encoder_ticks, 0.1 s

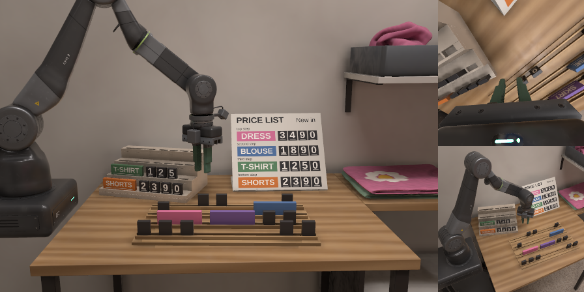R joints -12 41 89 0 50 -38, 553 36 912, 0 0 -100, 76 -65 0, 24. Torso joints 465. Base. Camera 572 -1167 1225, 2 98 -20, 100 -3 -1
1915,2511,3058,2049,2621,1614,24,465,0,0,2048

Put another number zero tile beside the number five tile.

1934,2526,3039,2045,2621,1791,24,465,0,0,2048
